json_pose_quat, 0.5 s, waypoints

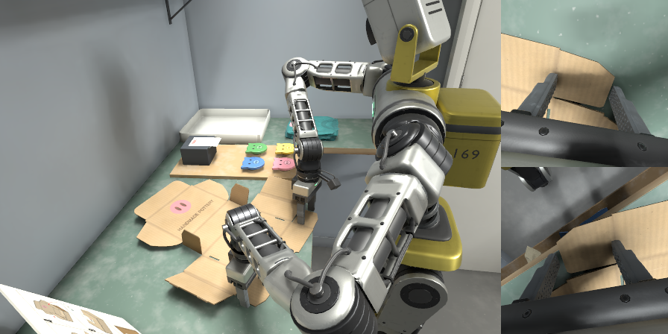R 263 -36 16, 2 7 -100, 22 97 7, 70. L 334 269 16, -2 -7 -100, 23 97 -7, 70. Base. Camera 142 763 643, 29 -82 -50, -95 -30 -6
{"right": {"position": [0.263, -0.036, 0.016], "rotation": [0.004, 0.112, 0.993, 0.033], "gripper": 0.070}, "left": {"position": [0.334, 0.269, 0.016], "rotation": [0.005, -0.115, -0.993, 0.036], "gripper": 0.070}, "base": [0.000, 0.000, 0.000]}

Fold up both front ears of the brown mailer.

{"right": {"position": [0.265, -0.029, 0.014], "rotation": [0.005, 0.117, 0.993, 0.033]}, "left": {"position": [0.332, 0.262, 0.014], "rotation": [0.004, -0.116, -0.993, 0.035]}}
